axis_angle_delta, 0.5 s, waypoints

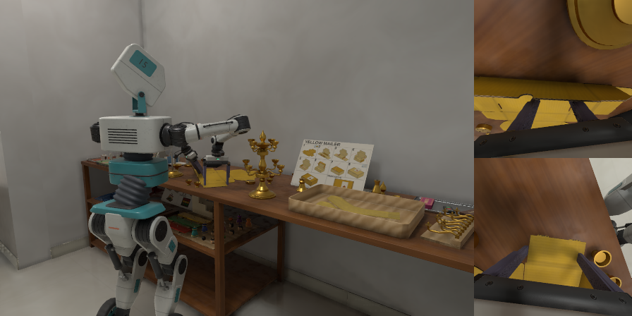R 412 -265 16, -2 4 -100, -55 83 4, 126. L 607 -69 21, 34 -39 -86, 68 73 -6, 69. Base. Camera -1238 -996 483, 93 33 -17, 34 -94 0

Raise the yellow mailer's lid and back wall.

right position: -0.4 0.4 0.8; rotation: 0.04 0.31 -0.95 2.2; gripper: 12.6
left position: -0.1 -0.2 -1.4; rotation: 0.88 -0.41 -0.24 2.2; gripper: 6.9
base: 0.0 0.0 0.0
